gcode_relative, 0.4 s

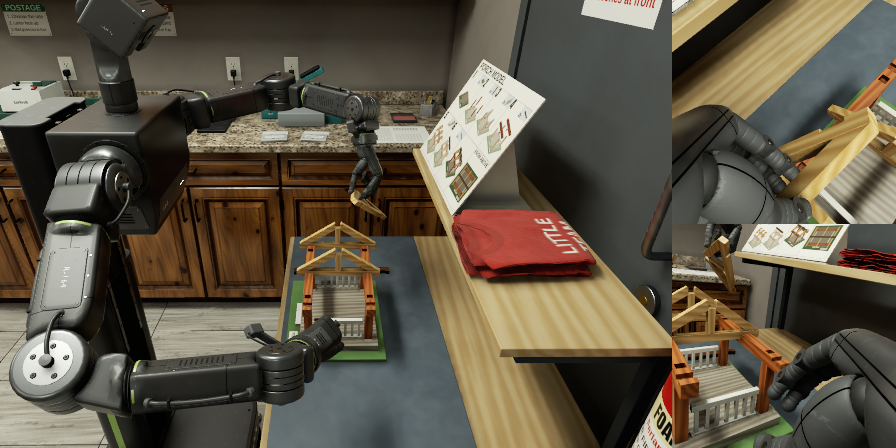R 444 -284 208, -15 63 -76, 76 56 32, 25, tips 12 21 104, 20 58 105, 5 58 105, -8 34 56, -18 33 50. L 535 112 315, -52 -21 -83, -84 30 45, 13, tips 13 -28 105, 17 -55 108, 3 -53 106, -8 -34 56, -18 -33 50. Base. Camera 481 -918 812, 0 87 -50, 100 0 0

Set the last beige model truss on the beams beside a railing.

T1 G91 G1 X0.0 Y0.0 Z0.0 A0.0 B0.0 C0.0 S24.7
T2 G91 G1 X-0.2 Y-40.5 Z17.2 A1.0 B10.6 C13.1 S0.0
